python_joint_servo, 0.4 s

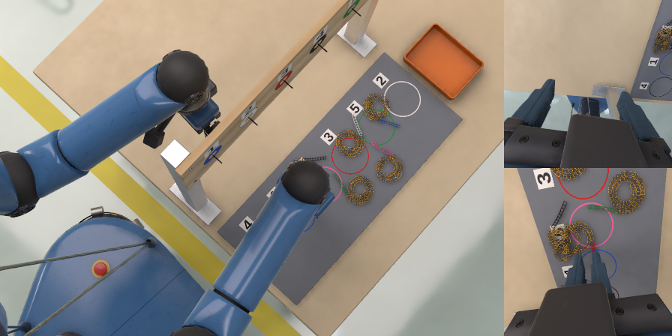R joints -15 11 78 -1 -83 9, 515 -103 55, 11 1 -99, 11 -99 0, 13. L joints -15 6 108 0 -114 15, 446 119 181, 0 0 -100, 0 -100 0, 94. Torso joints 801. Camera 290 -190 1480, 13 13 -98, 74 -67 0
right.servo_j([-0.262, 0.198, 1.362, -0.018, -1.449, 0.157])
right.gripper.move(0.013)
left.servo_j([-0.259, 0.101, 1.894, 0.000, -1.994, 0.259])
left.gripper.move(0.094)
torso.move(0.801)

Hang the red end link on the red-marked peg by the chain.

right.servo_j([-0.254, 0.199, 1.343, -0.015, -1.429, 0.151])
